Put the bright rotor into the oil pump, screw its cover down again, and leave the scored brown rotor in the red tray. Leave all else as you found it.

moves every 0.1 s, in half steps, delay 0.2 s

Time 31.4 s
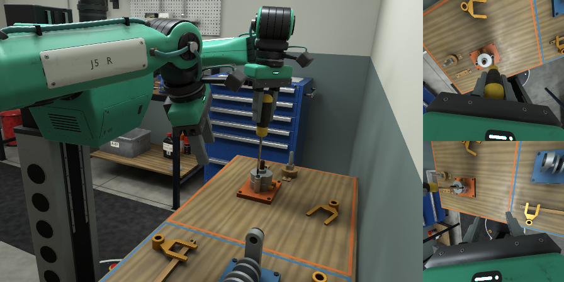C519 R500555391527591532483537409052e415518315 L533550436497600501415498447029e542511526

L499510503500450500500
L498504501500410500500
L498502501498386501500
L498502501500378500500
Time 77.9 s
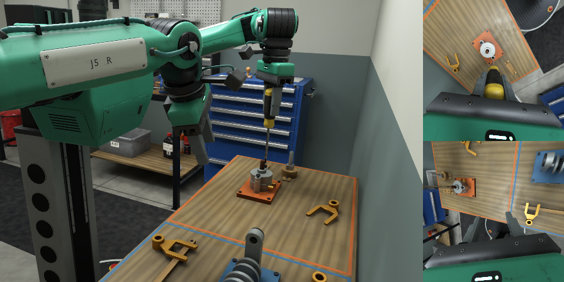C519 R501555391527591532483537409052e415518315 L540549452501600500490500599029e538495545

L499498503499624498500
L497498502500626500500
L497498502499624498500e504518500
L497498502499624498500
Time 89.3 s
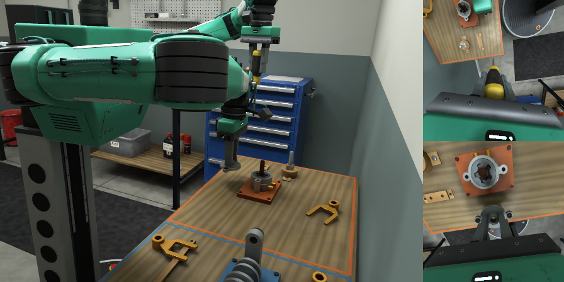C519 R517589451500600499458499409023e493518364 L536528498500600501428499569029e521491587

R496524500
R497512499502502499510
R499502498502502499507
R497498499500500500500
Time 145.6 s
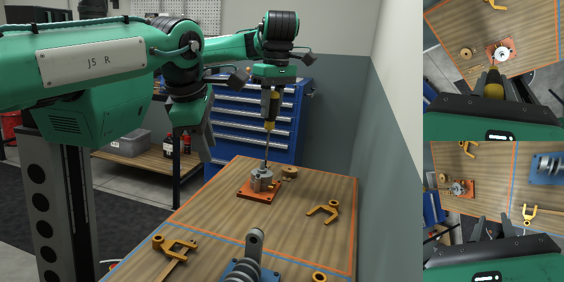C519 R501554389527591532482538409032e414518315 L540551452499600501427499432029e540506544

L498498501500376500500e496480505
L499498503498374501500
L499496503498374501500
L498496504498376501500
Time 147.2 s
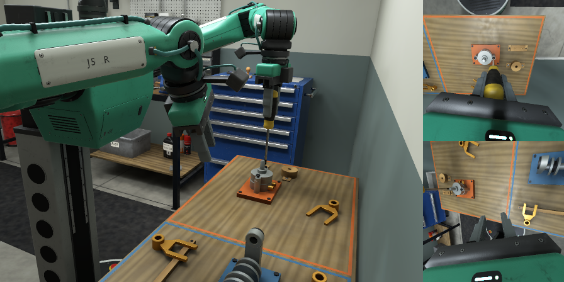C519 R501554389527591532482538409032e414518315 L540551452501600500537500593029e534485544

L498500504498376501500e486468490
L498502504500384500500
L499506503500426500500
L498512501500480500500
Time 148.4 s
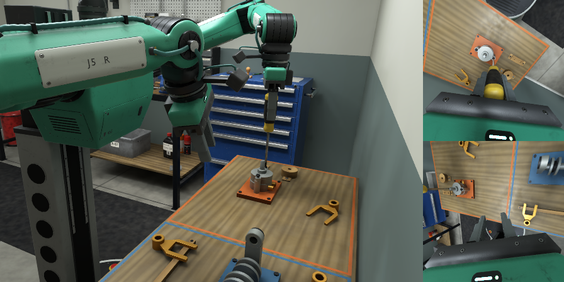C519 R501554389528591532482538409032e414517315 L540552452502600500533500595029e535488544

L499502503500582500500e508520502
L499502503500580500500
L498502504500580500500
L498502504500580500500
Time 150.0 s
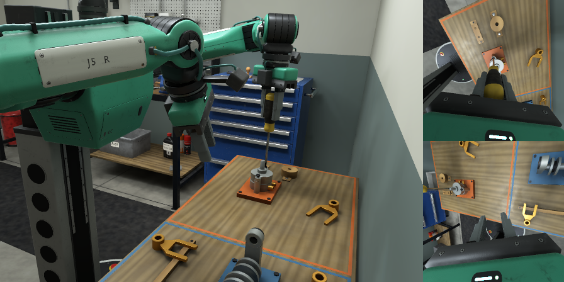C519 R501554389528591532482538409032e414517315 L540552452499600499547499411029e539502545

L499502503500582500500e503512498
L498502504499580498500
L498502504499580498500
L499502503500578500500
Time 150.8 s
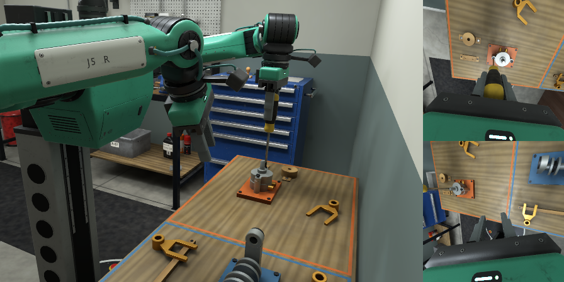C519 R501554389528591532482538409032e414517315 L540552452499600501451500413029e540506544

L498502504500530500500
L498502504499532498500
L498502504500532500500
L499502503498532501500
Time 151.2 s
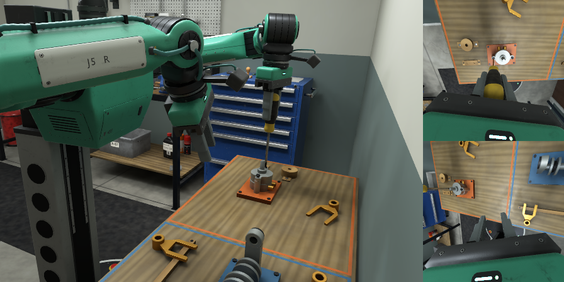C519 R501554389528591532482538409032e414517315 L540552452499600501435500424029e541507544

L499498503500498500500
hold
hold
hold
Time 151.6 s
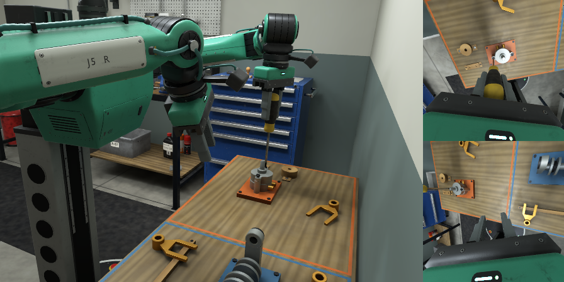C519 R501554389528591532482538409032e414517315 L540552452499600501431500428029e541507543

hold
L498488504500504500500
L498480504500508500500
L497476502500502500500
L498478501500488500500
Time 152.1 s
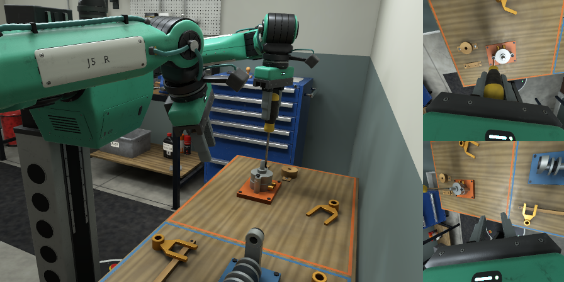C519 R501554389527591532482538409032e414517315 L540551452499600501429500429029e541507543

L498476501499460498500
L498474501499434498500
L497474502500408500500e493470497
L497476502500392500500e492466498
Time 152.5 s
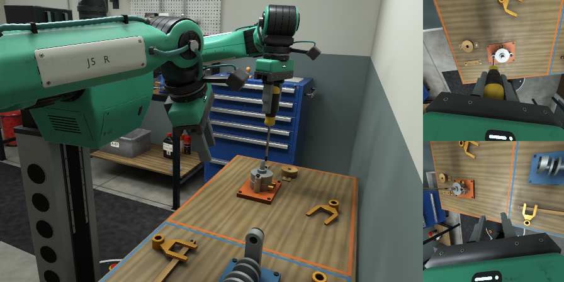C519 R501554389528591532482538409032e414517315 L540547452500600501444500417029e540504543

L497476499502384499500e491464496
L496478498502380499500e491468494
L495480492499380498500e491468489
L493486485499380498500e490468485
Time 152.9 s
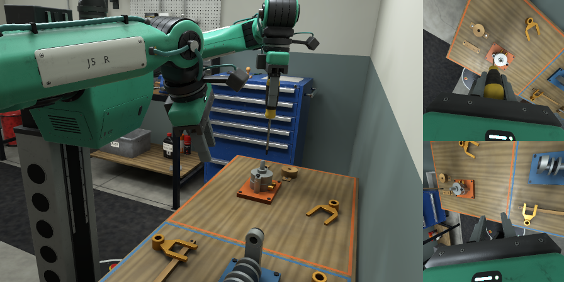C519 R501554389527591532482538409032e414517315 L540542451500600501517501401029e538496543

L489490476499382498500
L485494469499380498500
L483498466500382500500
L483498466500382500500e488468463
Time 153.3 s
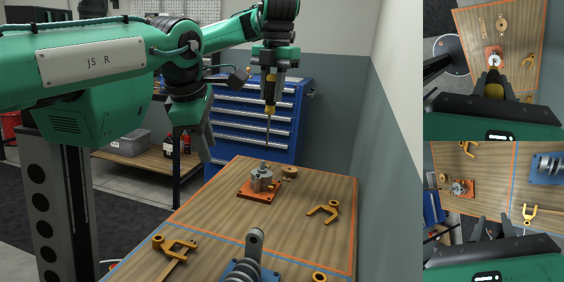C519 R501554389527591532482538409032e414517315 L538540447500600501586500449029e536489538

L483498466499380498500e484462460
L484498467498382497500e484464463
L486502474499380498500e482468469
L489506483499382498500e484472475
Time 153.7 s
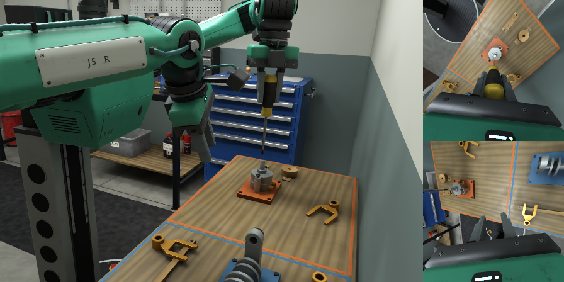C519 R501554389528591532482538409032e414517315 L535540439500600501595499532029e533482531

L493512493499380498500e484472482
L497514499497382499500e484472489
L498518504497380499500e483472492
L496518505497382499500e482472490
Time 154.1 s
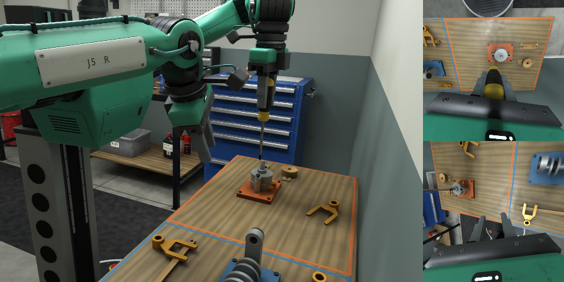C519 R501554389528591532482538409032e414517315 L533542435501600501538499592029e529475527

L496518505500386500500e481472486
L498516504500396500500
L498510504500418500500
L498506504499446498500
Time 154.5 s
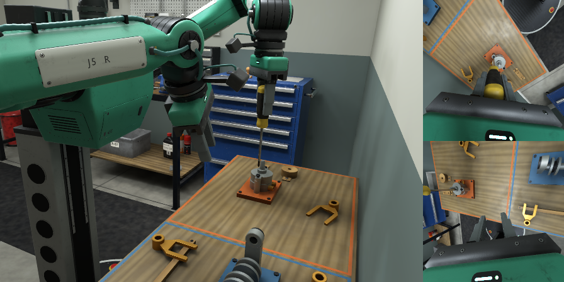C519 R501554389528591532482538409032e414517315 L533546436501600501458500591029e525469525

L498502504500472500500
L498500504500490500500
hold
L499498503
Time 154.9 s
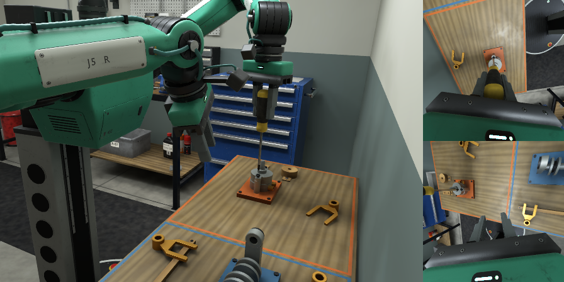C519 R501554389528591532482538409032e414517315 L533548436501600501429500571029e524467524

hold
hold
L499506503500504500500
L499516503500514500500
L499518503500552500500
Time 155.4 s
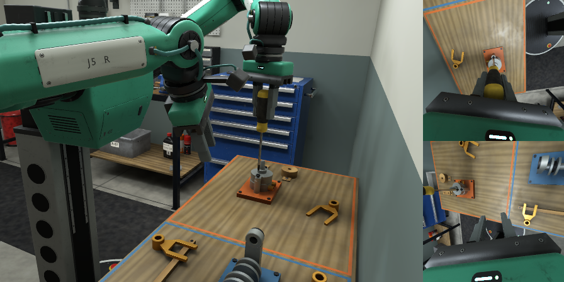C519 R501554389528591532482538409032e414517315 L533548436501600501430500571029e524467524

L499516503499590498500
L499508503497614499500
L498504504499620498500
L499502503500622500500e523540509
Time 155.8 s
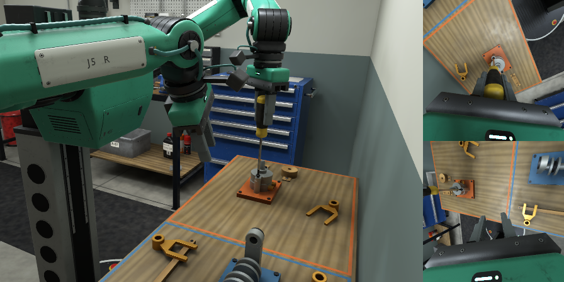C519 R501554389528591532482538409032e414517315 L533551436502600500479500598029e529474526

L499502503500626500500
L499502503500624500500
L498502504500624500500
L498502504500624500500e517536504
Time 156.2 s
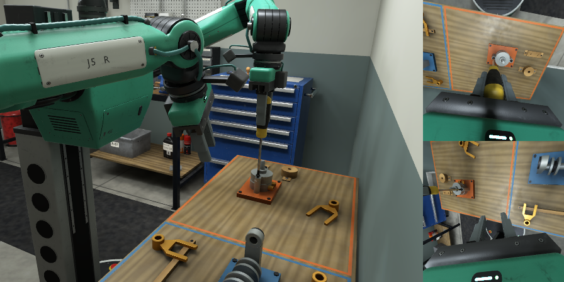C519 R501554389528591532482538409032e414517315 L533551436501600499563500578029e533482528

L498502504499624498500
L498502504501624497500
L499502503502626499500
L500502504502626499500e512534497
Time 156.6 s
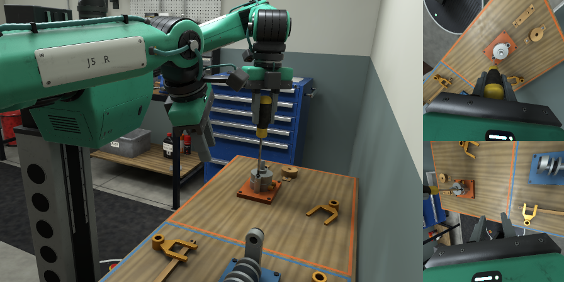C519 R501554389528591532482538409032e414517315 L533552436501600498600499500029e536489530

L500502504500624500500
L499502506499624498500
L498502504501624497500e507528493
L499502503501626497500
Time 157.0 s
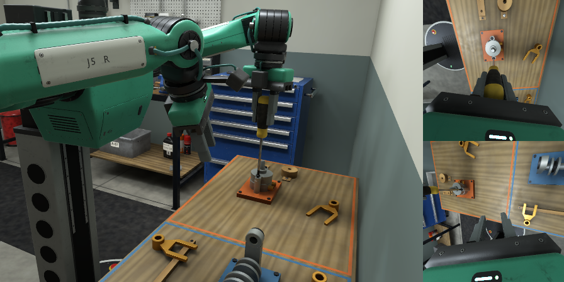C519 R501554389528591532482538409032e414517315 L533552436499600498563500422029e538496530

L499502503501624497500
L500502504501624497500e506522494
L500502504499624498500
L500502504499626498500
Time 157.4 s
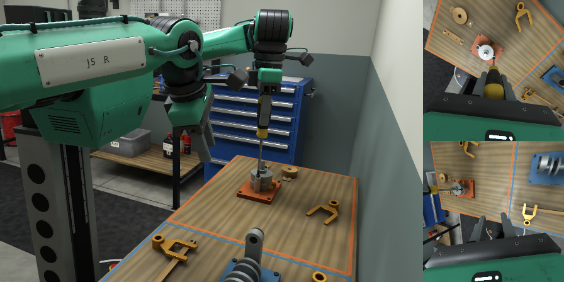C519 R501554389528591532482538409032e414517315 L533552436499600500478500403029e540501529

L499500503501618497500
L499494503501574497500
L499486503502522499500
L499486503500454500500e495480496
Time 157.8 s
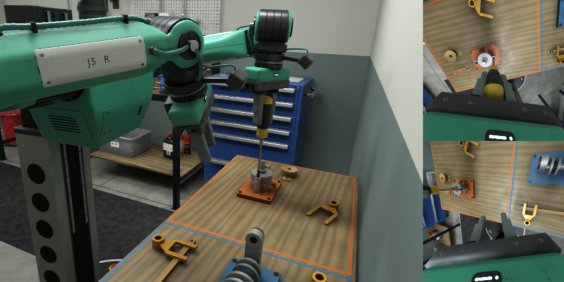C519 R501554389527591532482538409032e414517315 L533552436499600501416500445029e541505528

L497490502500404500500e494474502
L497496502500380500500e495478503
L498496501498376501500
L499498503498376501500
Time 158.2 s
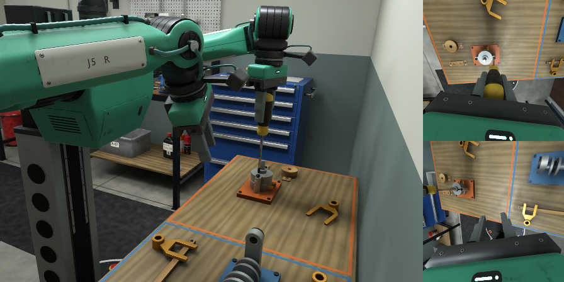C519 R501554389528591532482538409032e414517315 L533550436499600501457500410029e539501528

L499498503498376501500e493476504
L498498504500376500500
L497496502500376500500
L498496501498376501500
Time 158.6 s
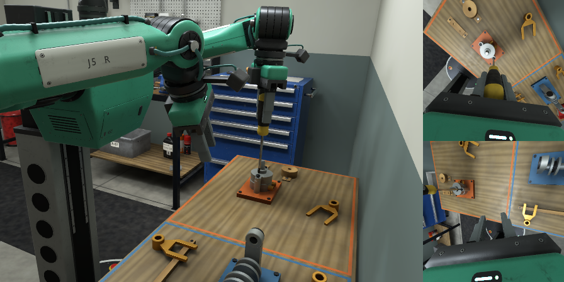C519 R501554389527591532482538409032e414517315 L533550436499600499544500410029e538496529

L499498503498376501500e490472499
L499498503499374503500
L499496503501376502500
L498496501500376500500
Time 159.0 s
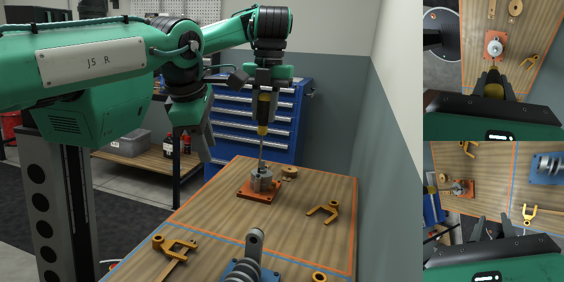C519 R501554389527591532482538409032e414517315 L533550436500600498598500478029e536490530

L499498503500376500500e484462494
L498498504500374500500
L498496504500376500500
L498498504500376500500
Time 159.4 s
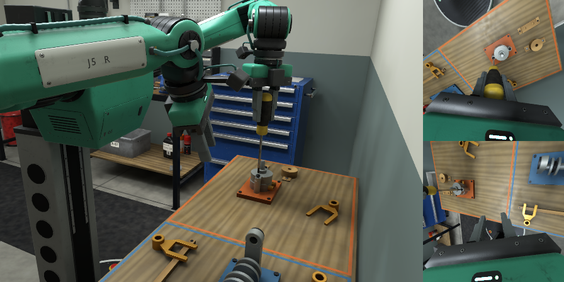C519 R501554389528591532482538409032e414517315 L533550436501600499578500563029e533482529

L499498503498376501500
L499498503500374500500e477460486
L499498503500376500500
L498500501500376500500
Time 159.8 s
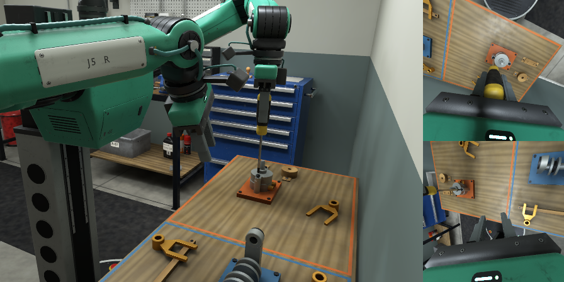C519 R501554389527591532482538409032e414517315 L533550436501600500500500600029e529475527

L497502502498384501500
L498506504500426500500
L498510504500480500500
L499508503500544500500e512518500
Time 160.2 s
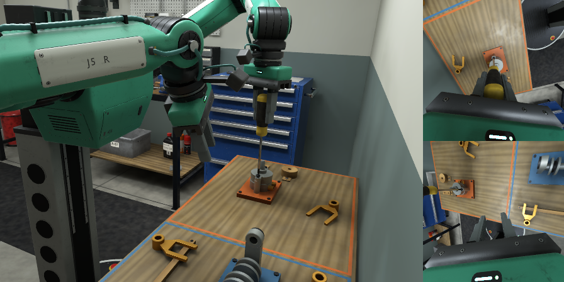C519 R501554389528591532482538409032e414517315 L533551436502600501431500573029e524468524

L499502503500594500500e521532508
L499500503500620500500
L499500503500626500500
L499500503500626500500
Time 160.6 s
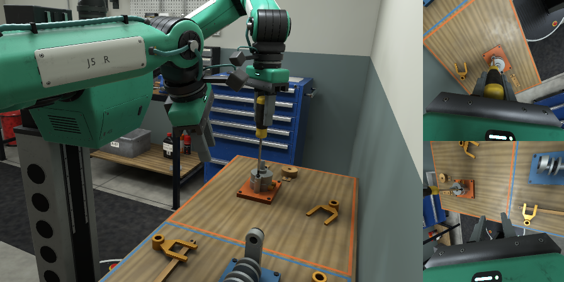C519 R501554389528591532482538409032e414517315 L533552436502600500477500597029e528473526

L499500503500626500500e524542508
L498500504500626500500
L498500504500624500500
L498500504500626500500
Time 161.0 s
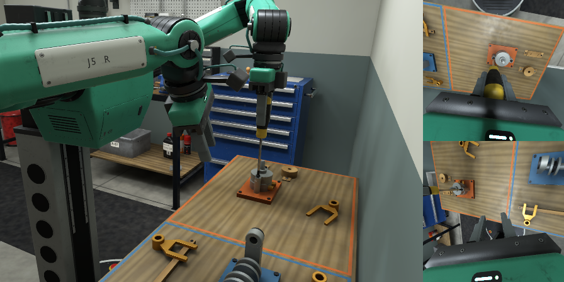C519 R501554389528591532482538409032e414517315 L533552436501600499562500578029e533481528

L499500506500624500500e515538502
L498500504500624500500
L498500504501626497500
L499500503502624499500e511532495
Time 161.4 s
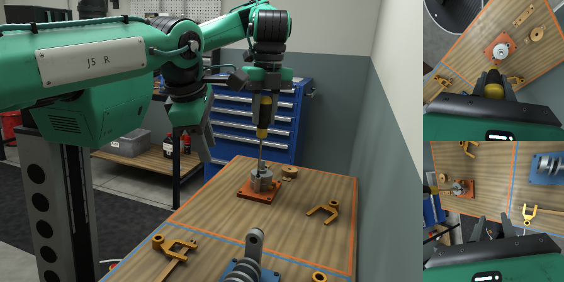C519 R501554389528591532482538409032e414517315 L533552436500600498600500499029e536489529

L500500504502624499500
L500500504500624500500
L499500506499626498500e508528495
L498500504501626497500
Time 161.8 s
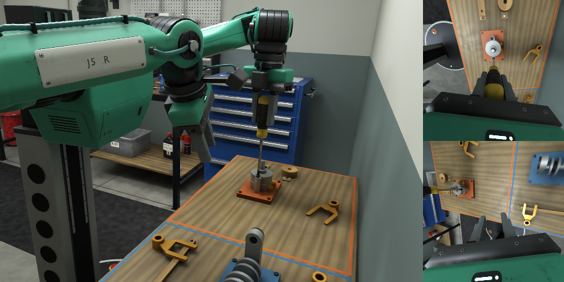C519 R501554389528591532482538409032e414517315 L533552436499600499562500422029e538496529

L498500504501624497500
L499500503501624497500
L500500504500624500500e505522497
L500500504499624498500
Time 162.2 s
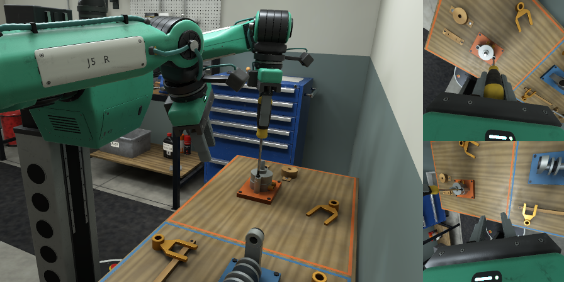C519 R501554389528591532482538409032e414517315 L533552436499600500477500403029e540501529

L499500503501616497500
L498500501501574497500
L499500503
hold
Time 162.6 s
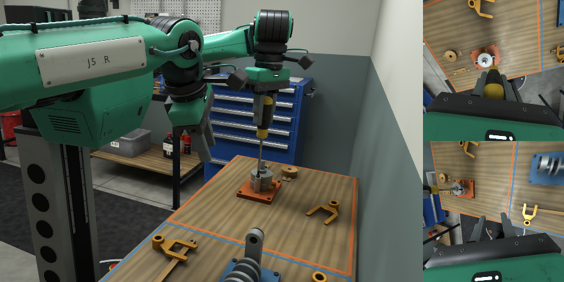C519 R501554389528591532482538409032e414517315 L533552436499600501416500445029e540505528

L499500503500500500500
hold
hold
L498492504501504497500
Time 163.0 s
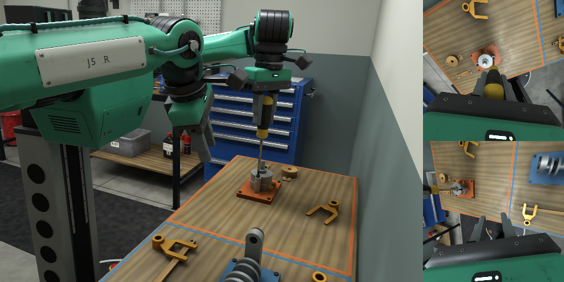C519 R501554389528591532482538409032e414517315 L533552436499600501415499447029e540505528

L498484504499500498500
L499484503500456500500
L498490501500406500500e496478500
L498496501500380500500e494474502
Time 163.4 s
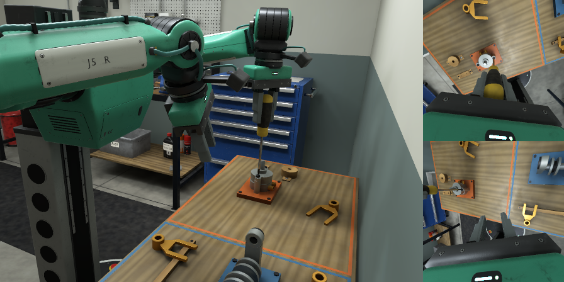C519 R501554389527591532482538409032e414517315 L533550436499600501421500439029e540503528

L498498501498376501500
L498498504499376503500
L499498503498376501500
L499498503500376500500e492472503
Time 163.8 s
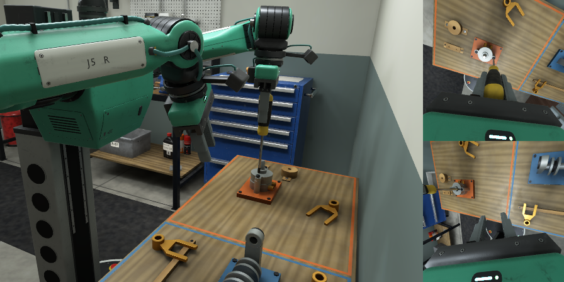C519 R501554389528591532482538409032e414517315 L533550436499600500496500400029e539499529

L497498502500376500500
L497496502500376500500
L498498501498374501500e490472499
L499496503498376501500
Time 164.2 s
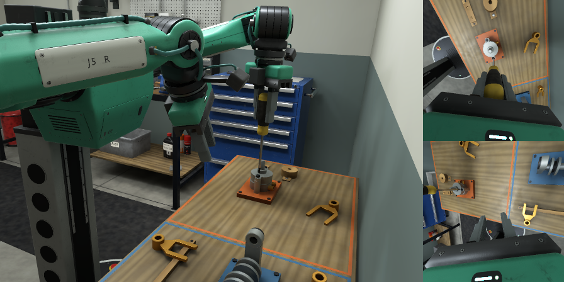C519 R501554389528591532482538409032e414517315 L533550436500600499576500435029e537493529

L499498503498374501500
L499498503500376500500e487468494
L499498503501376502500
L499496503501376502500
